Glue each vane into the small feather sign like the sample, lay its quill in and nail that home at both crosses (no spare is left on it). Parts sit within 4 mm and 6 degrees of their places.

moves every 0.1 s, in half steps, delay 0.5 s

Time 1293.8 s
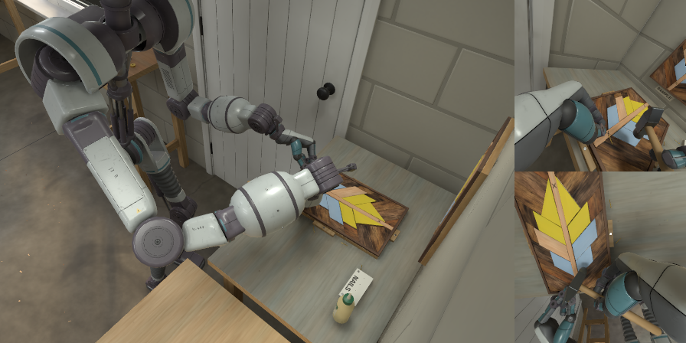C547 R546732455479544587506590456006t521546652i533572654m508573653e451693373 L555748486528557423412483455000t521450652i525433656m509446588e431749585

R503494462470482484500
R503492460472482483500
R503494460472482483500
R501498460472480483500 L500500500
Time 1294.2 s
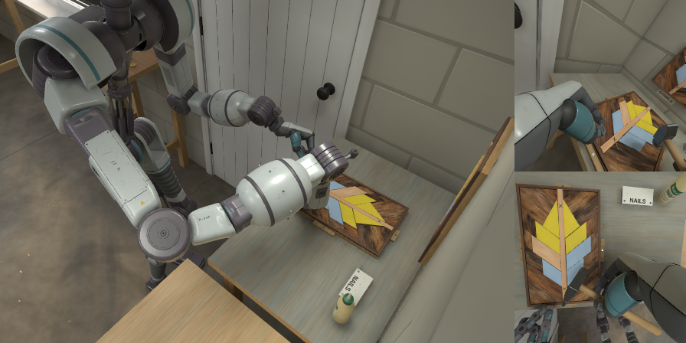C547 R547730445472564571519576438006t521546652i533572654m508573653e455685370 L555745490528557423412483455000t521450652i525433656m509446588e431748588

R500500458472480483500
R501506460473482485500
R501510460472482483500
R500518458473482481500e477486480
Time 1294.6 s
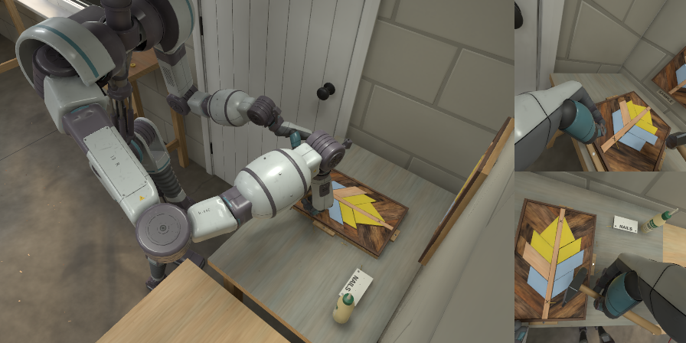C547 R548730436472581552536559428006t521546652i533572654m508573653e455678366 L555745490528557423412483455000t521450652i525433656m509446588e431748588

R499526454475482478500e468490476
R498536452477482478500e462500476
R496544453479482477500e460510477
R498548457479482477500e458514479
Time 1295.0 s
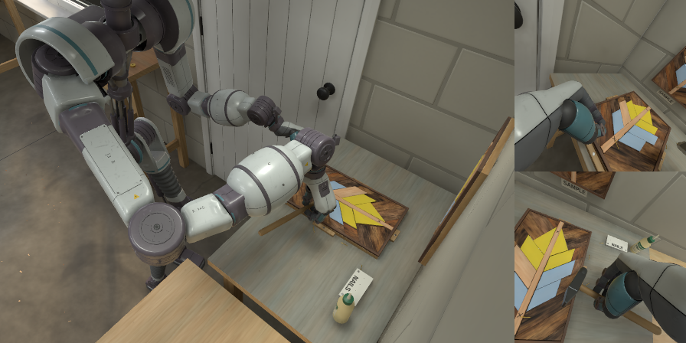C547 R549731426477593530553538424006t521546652i533572654m508573653e452674362 L555745490528557423412483455000t521450652i525433656m509446588e431748588

R498548459479482477500e459516483
R499542469482486480500e465514487
R498538480487490485500e475516493
R498534488493494492500e485514498
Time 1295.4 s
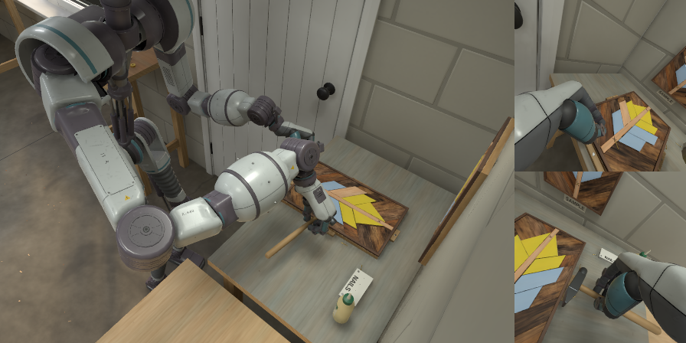C547 R549738416490599510567514427006t521546652i533572654m508573653e445673357 L555746490528557423412483455000t521450652i525433656m509446588e431748588

R500532492e492514502
R501528496e497512505
R499528498e499512504
R498518501e499508502
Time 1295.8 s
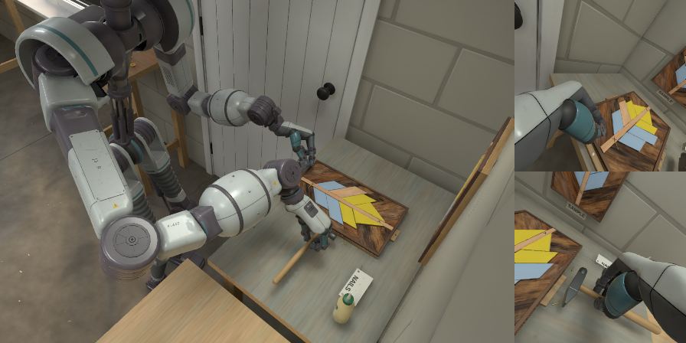C547 R550748407504600495576494435006t521546652i533572654m508573653e438676354 L555745490528557423412483455000t521450652i525433656m509446588e431748588

R499504502499500498500
hold
Rt504531487i497481492
R500502500t503523491i498486495m499488495
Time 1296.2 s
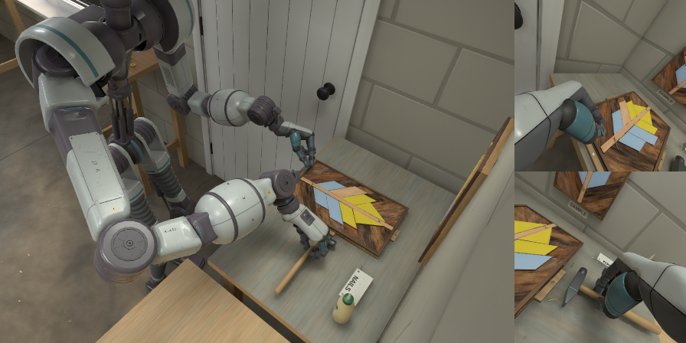C547 R550755405506600493577491437006t521546652i533572654m508573653e437679355 L555745490528557423412483455000t521450652i525433656m509446588e431748588

Rt501508497i499495498m500496498
Rt500500499i500501500m500501500
Rt500499500
Ri500501500m500501500
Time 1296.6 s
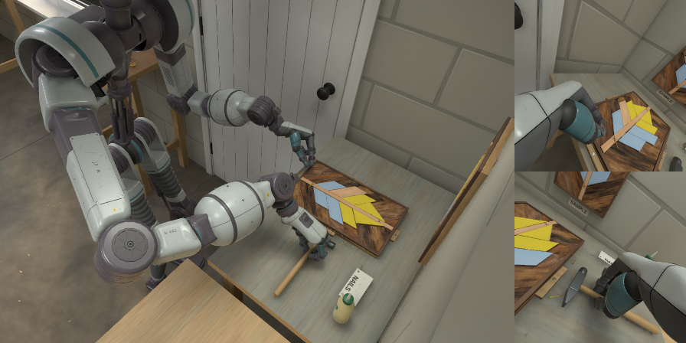C547 R550756406507599493577490437006t521546652i534572654m508573653e436680355 L555745490528557423412483455000t521450652i525433656m509446588e431748588

Ri500501500m500501500
Rt500498500i499503500m500503500
Rt500491500i499507500m500507500
Rt501485501i500510500m500511501
Rt501481501i501510500m500510501
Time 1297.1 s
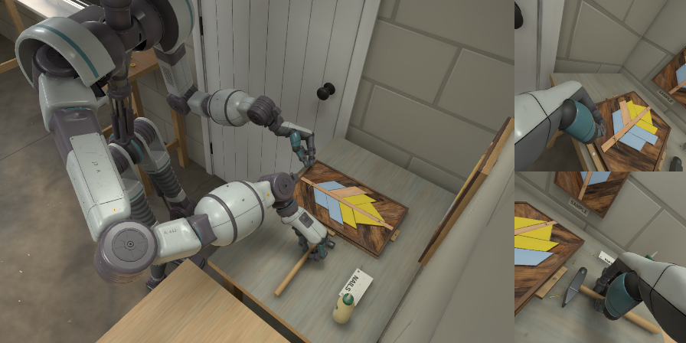C547 R550756406507599493577490437011t520544652i534574655m508575654e436680355 L555746490528557423412483455000t521450652i525433656m509446588e431748588

R500502500t501483501
Rt501486501m500501500
hold
hold
hold
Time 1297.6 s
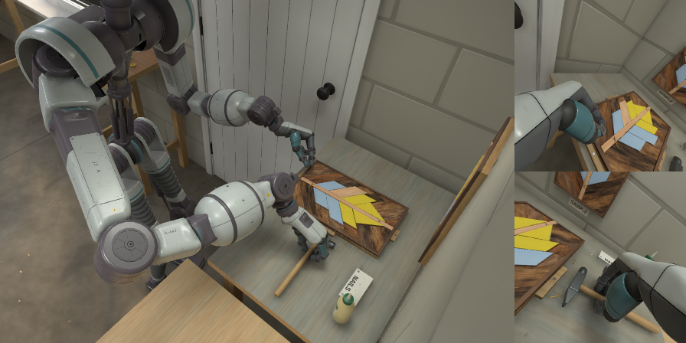C547 R550756405507600493577490437027t521536652i533583655m509585654e436680355 L555745490528557423412483455000t521450652i525433656m509446588e431748588

R500476500t500496501
R498448501
R502432499t500504500e503466489
R500444500t500507500
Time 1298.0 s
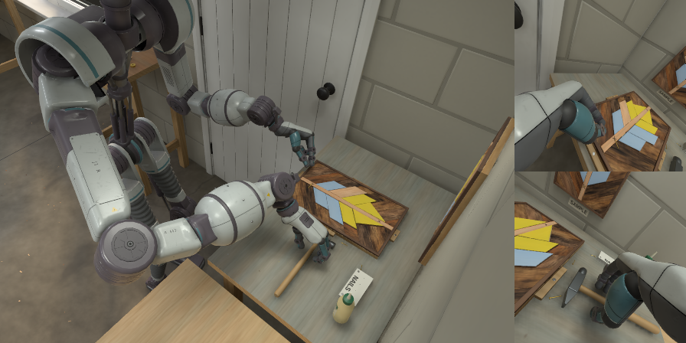C547 R550756405507600493577490437042t522525653i534587655m509588655e436680355 L555746490528557423412483455000t521450652i525433656m509446588e431748588

R500466500
Rt499504500
R500500500
hold
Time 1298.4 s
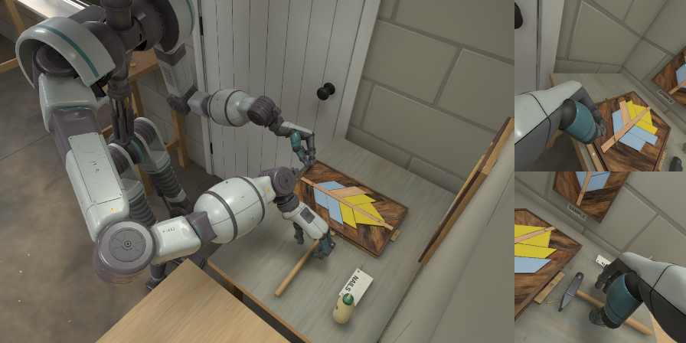C547 R550747406507599493577490437045t522522653i534587655m509588655e436676353 L555745490528557423412483455000t521450652i525433656m509446588e431748588

hold
hold
Rt500499500i499502501m500499500
Rt500490502i498512503m499490495
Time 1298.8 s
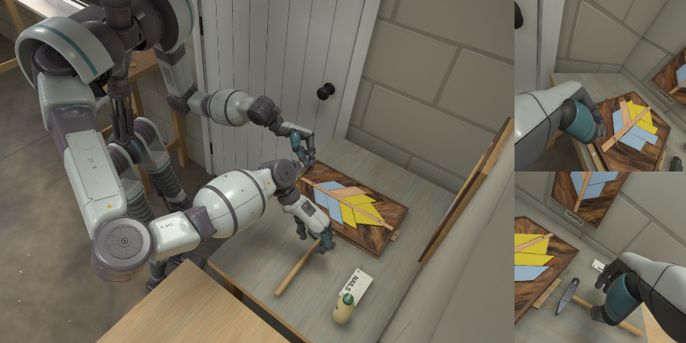C547 R550743406507600493577490437038t521529653i534587655m509588655e437674353 L555746490528557423412483455000t521450652i525433656m509446588e431748588

Rt500475502i496527502m499476474
Rt500465499i491530499m500469452
Rt501470497i493527496m500481451
Rt501481497i493516496m501495472
Rm501498489
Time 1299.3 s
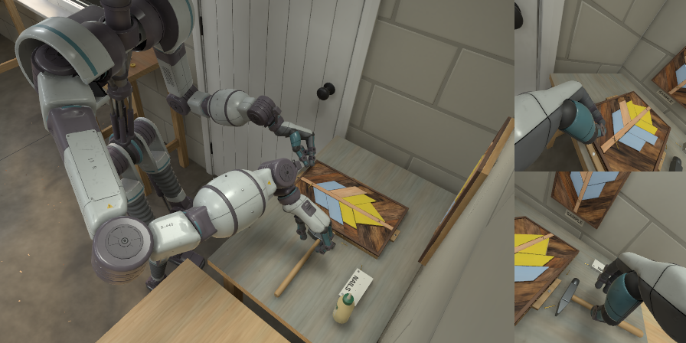C547 R550743406507599493577490437041t521526654i533592656m508584653e437674353 L555745490528557423412483455000t521450652i525433656m509446588e431748588

Rt500497499m501499494
hold
R501494510500502500500 L508500514e510494520
R504482528499504502500 L520500540
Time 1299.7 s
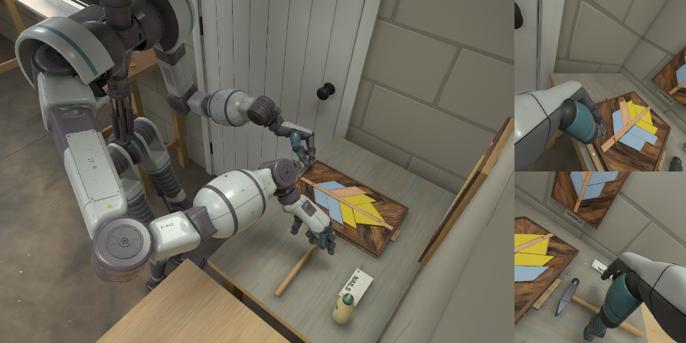C547 R550743406507599493577490437082t522489653i524627654m508555599e437674353 L555745490528557423412483455000t521450652i525433656m509446588e431748588

R508482556497506503500t500508501i500497501 L534500565
R513496586497508503500t499512501i499493501e568514547 L543500583
R514514604495510504500t499513501i499490501e581524561 L541502582
R516516610495510504500t500511500i500490500e584528573 L535500567
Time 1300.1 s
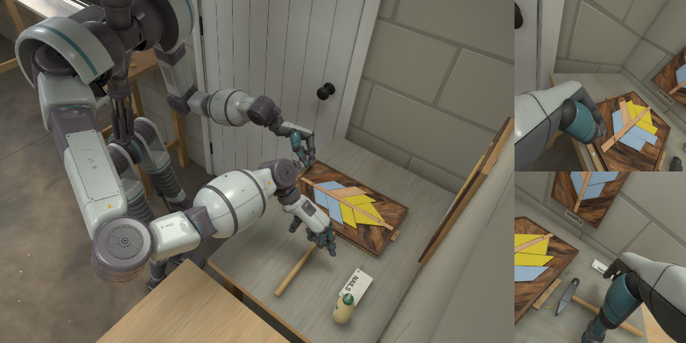C547 R550742406507600493576490436085t522486652i522629653m509554593e437674353 L555745491528557423412483455000t521450652i525433656m509446588e431748590

R515516608495510504500t500511500i500491500e580530579 L521500542
R514516604497510503500t500511500i500490500e575530582
R510520605497510503500t500509497i500490500e570532588 L501500502
R513520607495510504500t501510490i500489494e568530595
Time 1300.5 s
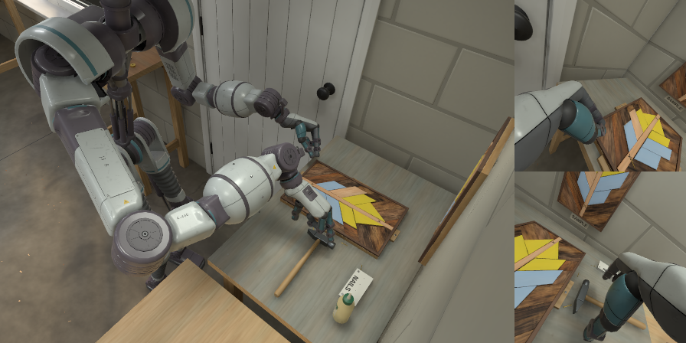C547 R552741422505599491573490432069t521498653i521621655m509554593e450677362 L563746507528557423412483456000t521450652i525433656m509446588e435742603

R515518606493512504500t502511483i501490488e566526601 Li500503499
R515522606495512504500t502508485i502491484e560526603
R511520593495510504500t502506490i503492487e548522592 Li501503499
R508512571497508503500t501506496i502491493e534516573
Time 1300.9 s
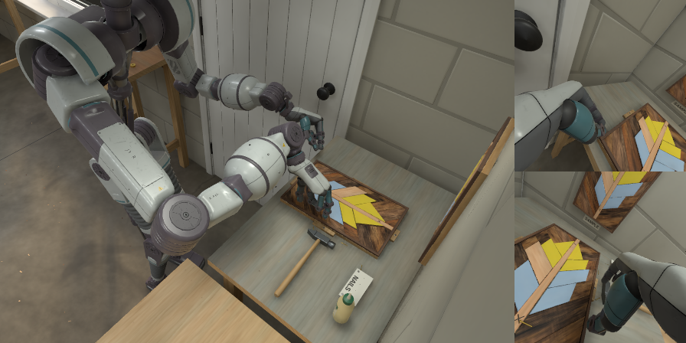C547 R554745445502599488568490427049t521511652i521608655m509554593e465684380 L566746512528557423412483456000t521450652i525433656m509446588e436740607

R506506542t500509498i501491497
R503504516t500509499i501490499
R499502502500500500500t500506500i501495500
Rt500505500i500495500
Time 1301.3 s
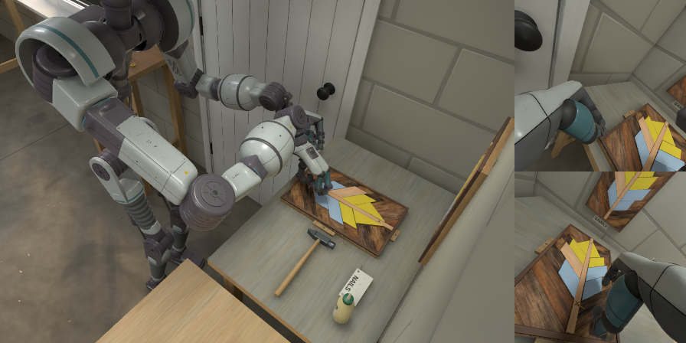C547 R557749467497599484562489422030t524523635i524593638m509554593e478689401 L566746512528557423412483455000t521450652i525434655m509446588e436740607

R500500500t500502500i500500501
Rt500501498i501494498m500500498 Li500502500
Rt500497500i500498500m499500500
Rt500500501i500498500
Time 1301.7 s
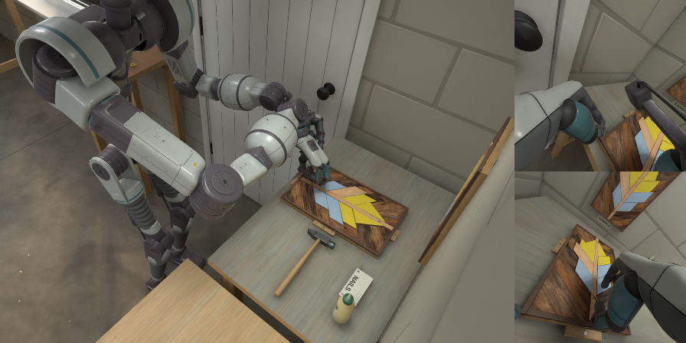C547 R557750472497599483560489421014t524533633i526582635m509554593e480690407 L566745512528557423412483455000t521450652i526434655m509446588e436740607

Rt500501500i500499500m500500501
Rt501510497i502491497m500500498
Rt500501500i500500501m500500501
Rt500500501i500501500m500500501
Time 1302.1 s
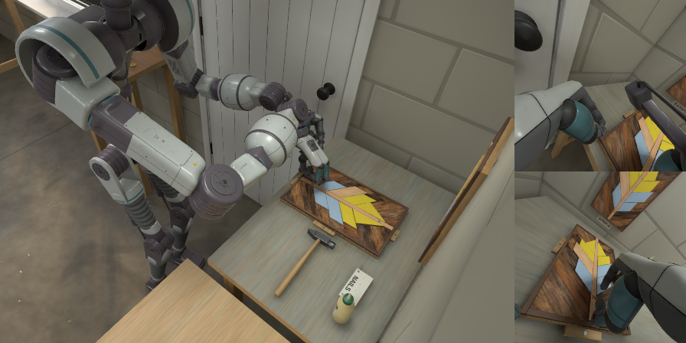C547 R557750473497599483560489421010t524535632i526578634m509554592e480690407 L566745512528557423412483455000t521450652i526433656m509446588e436740607

R500502500t500498502i499505502
R500512500
R500520500
R500520500
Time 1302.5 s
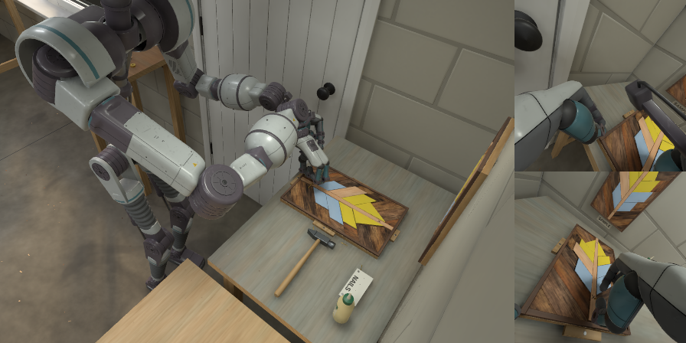C547 R557750472497599483560489421003t525540632i527573634m508554592e480690407 L566745512528557423412483455000t521450652i526434656m509446588e436740607

R502514499
R502510499 L500500500
R500506500
hold
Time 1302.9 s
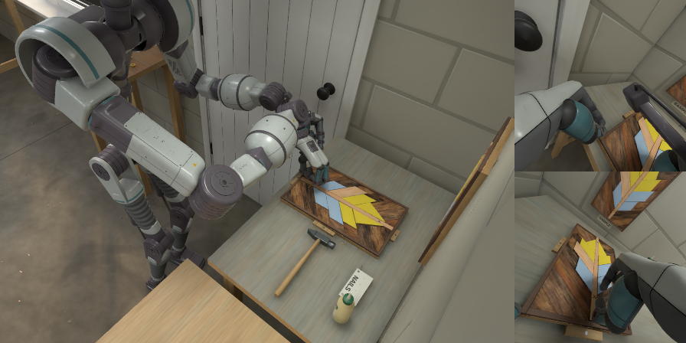C547 R557752473496599483560489421007t524538634i526578636m508554593e480692407 L566745512528557423412483455000t521450652i526434656m509446588e436740607

hold
Li500503499
R502504499
R502508499
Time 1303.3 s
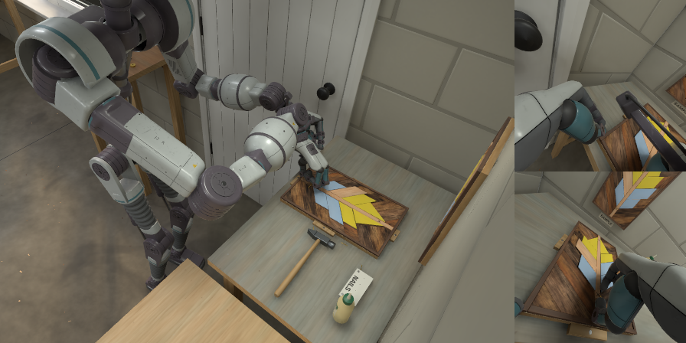C547 R558755472497599483560489421007t525538634i526578636m508554593e479693408 L566745512528557423412483455000t521450652i526434656m509446588e436740607

R500508500
hold
hold
R499504496
Rt500499501
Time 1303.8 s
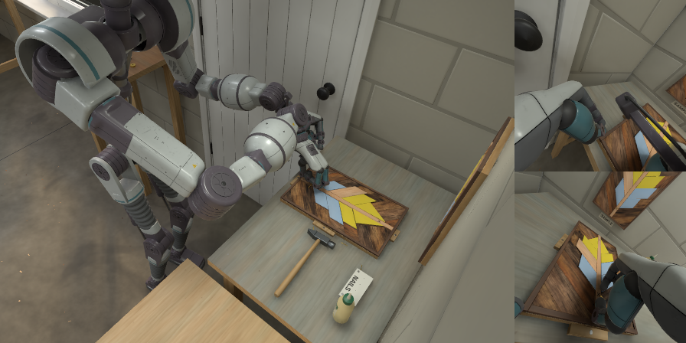C547 R558755472497599483560489421007t524538633i526578636m508554593e479693408 L566745512528557423412483455000t521450652i525434655m509446588e436740607

R499504496
Rt499499501
hold
Li500502500
hold
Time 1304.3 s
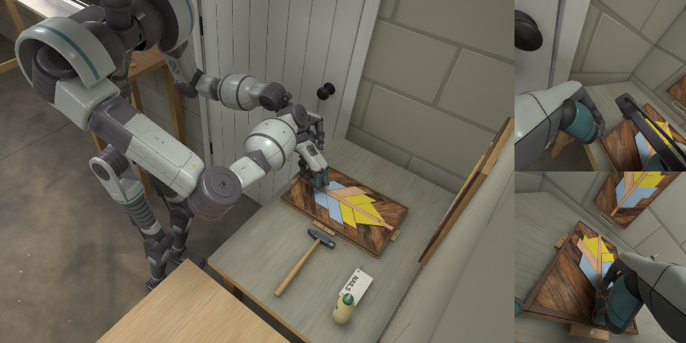C547 R558755472497599484560489421007t525539633i526578636m508554593e479693408 L566746512528557423412483455000t521450652i525434655m509446588e436740607

Rt500500501i500499500 Li501502499
Rt500504501i500495500
hold
Rt500504500i501494500 Lt500498499i500499500m500500501
Rt500503500i501494500 Li500498500m500500502
Ri501495500
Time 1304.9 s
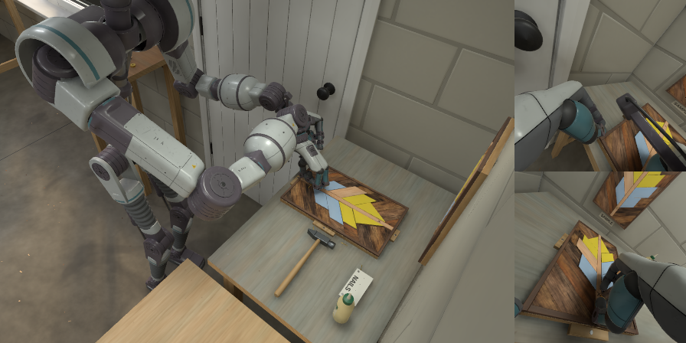C547 R558755472497599484560489421007t524539633i526578636m508554593e479693408 L566745512528557423412483455000t521451653i525435655m509446588e436740607

Rt500503500i500495500
Rt500504500i500496500
Rt500504500 Lm500500499
Rt500504500
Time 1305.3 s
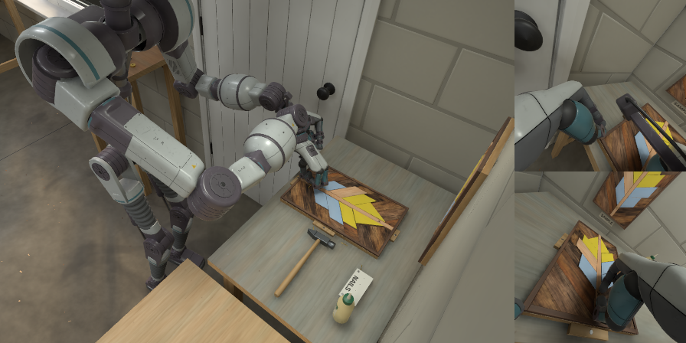C547 R558755472497599484560489421000t524543633i527571636m508554593e479693408 L566745512528557423412483455000t521452653i526436655m509446589e436740607

Rt500504500
Rt500500499
R500504500t501502498i501497498m500500497
Rt501503498i501496498m500499496
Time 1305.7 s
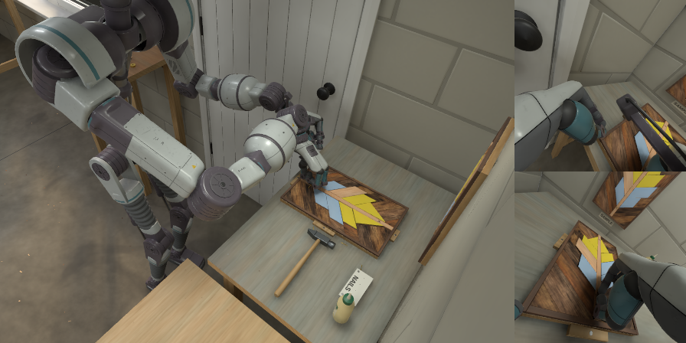C547 R558755472497599484560489421000t524547633i528566635m508554593e479693407 L566745512528557423412483455000t521452653i526436655m509446589e436740607

Rm500500496
Rm500500496
Rm500500496
Rm500500496
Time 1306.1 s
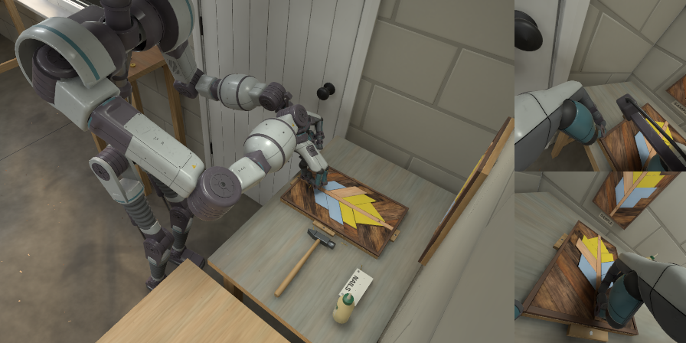C547 R558756472497599484560489421000t524548633i528566635m508554592e479693408 L566745512528557423412483455000t521452653i526436655m509446589e436740607

Rm500500496
hold
R500500500m500501497 Lt500498499
R500496500
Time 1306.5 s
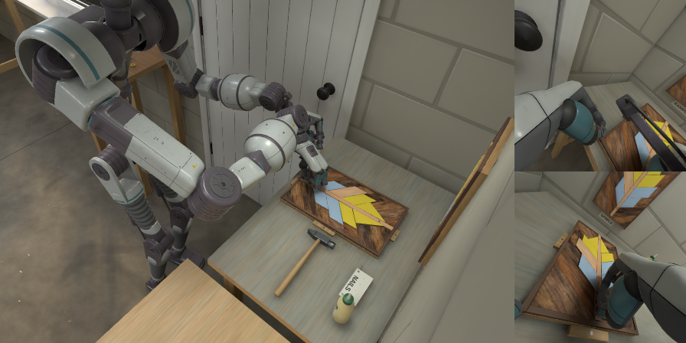C547 R558756472497599483560489421000t524549633i528565634m509554587e479693408 L566745512528557423412483455000t521452653i526436655m509446589e436740607

R500492500
R500488500 Lt500497499
R500484500e505488496
R500480500e505486496 Lm500500499
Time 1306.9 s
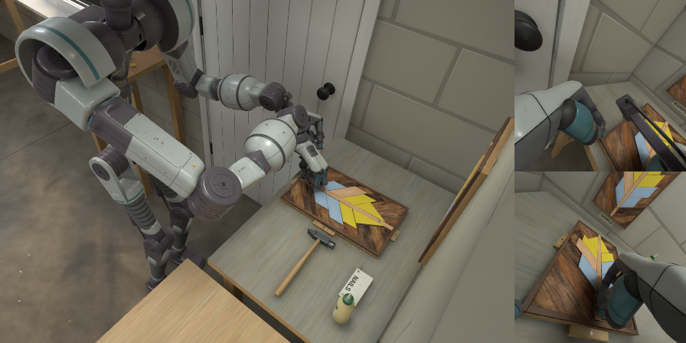C547 R558756472497599483560489421000t524549633i528565634m509554582e479693408 L566745512528557423412483455000t521453653i526436655m509446589e436740607

R500476500e505486496
R500472500
R500476500
R500488500 Li500497501
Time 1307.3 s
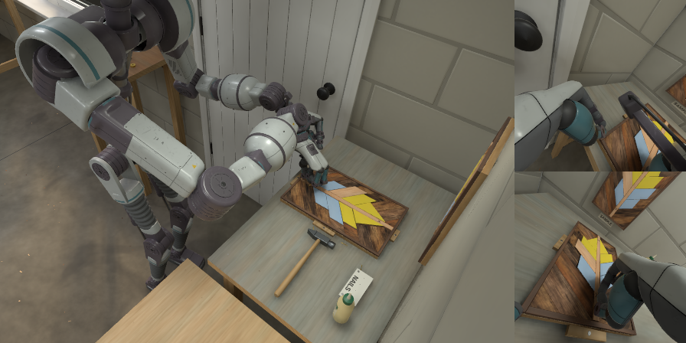C547 R558753472497599483560489421000t524549633i528565635m509555581e479692407 L566745512528557423412483455000t521453652i526437655m509446589e436740607

R500498500
hold
Li500499500
R498492501t500502499
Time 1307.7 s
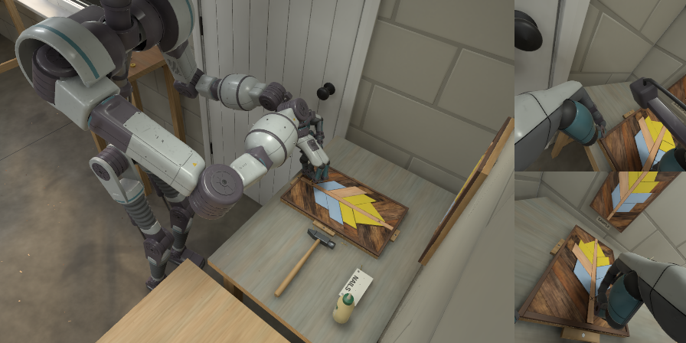C547 R558748472497599483560489421000t524549633i528564634m509555581e480689406 L566745512528557423412483455000t521453652i526437655m509446588e436740607

R496474499t500501500i500499500m500500501
R493466498502498499500m500500502 Li500499500
R491472498506496498500m500500503
R491482497512492497500m500500503
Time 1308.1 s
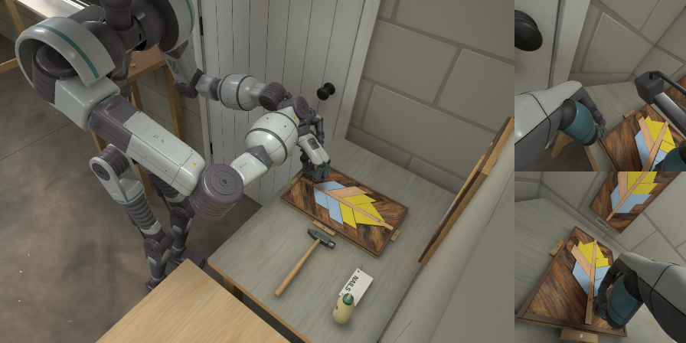C547 R558747472497599483560489421000t524549633i528565635m509555581e480689406 L566745512528557423412483455000t521451652i526434656m509446588e436740607

R492490494521484492500e469500446
R494496493526480490500m500500502e457502433
R496496493528480490500
R496496493530478487500m500499502
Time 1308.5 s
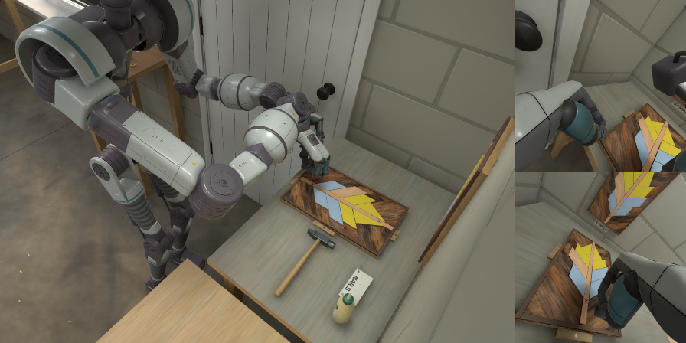C547 R556742472498599485561490422000t524548633i528565635m509555583e480688404 L566745512528557423412483455000t520452652i527436655m509446588e436740607

R494498493530478487500 Li500497500
R494500493530478489500m500500501 L496500493
R496498493530478489500t500501499e437510442 L487500477
R494500493532478488500e435510444 L481500464
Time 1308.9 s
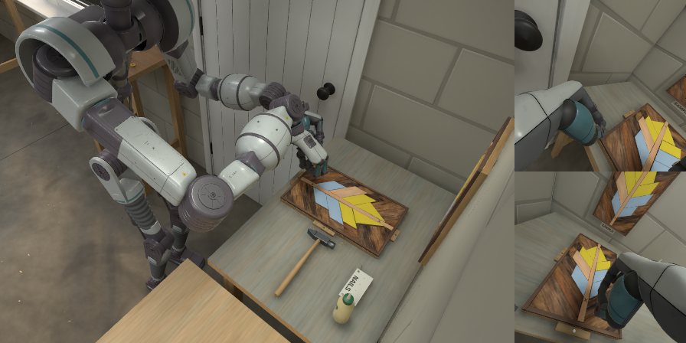C547 R555740471505600502571498429000t524548633i528565635m509555586e472688392 L566745512528557423412483455000t520452652i527437655m509446588e436740607

R494500493532478488500e435510449 L479500458
R496500493530478489500 L479500456
R496498493530478487500 L479498456
R496502495531478486500 L477502457e493514469
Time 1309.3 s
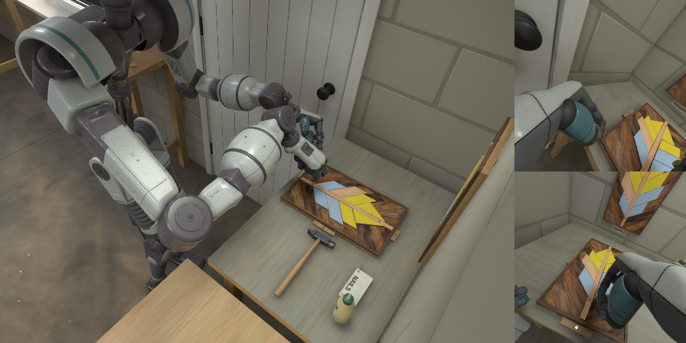C547 R555740471510597524581505442000t524548633i528565635m509554587e460691379 L564746510528557423412483455000t520452652i527436655m509446588e435741605

R496504495532478488500 L479502458
R496502493530478489500 L480500460
R496500493530478489500 L482498461
R496504495532478488500m500500501e465488475 L485500471
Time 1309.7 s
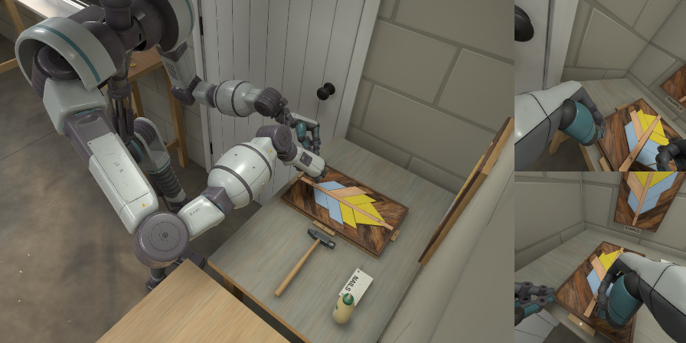C547 R554739471512588545590509458000t524548633i528565635m509554587e447693369 L560745501528557423412483455000t520452652i527436655m509446588e433745597

R496504495532478488500 L492500488t500498499
R497502497528480490500
R499504496524484491500
R499502496522486491500
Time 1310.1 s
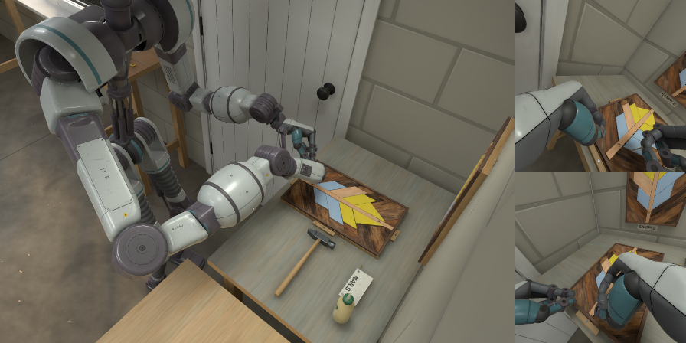C547 R553738471509576564597509476000t524548633i528565635m509554587e437694363 L556745492528557423412483455000t520452652i527436655m509446588e431748590

R500502494519488492500e508478491
R502502493517488495500e495514504
R499504498513490496500
hold
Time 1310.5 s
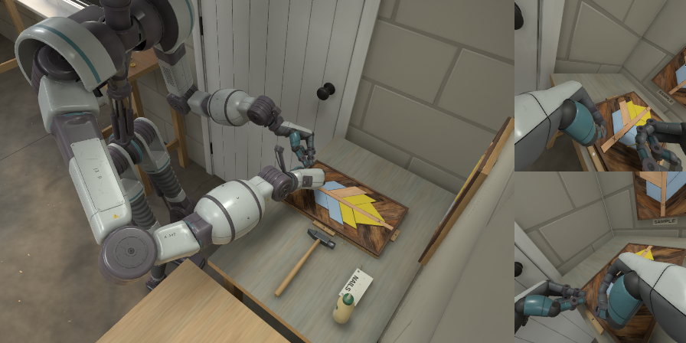C547 R552738471503561579600505492000t524548633i528565635m509554588e435688359 L555745491528557423412483455000t520453652i527437655m509446588e431748589

hold
L500500500
hold
R500500500
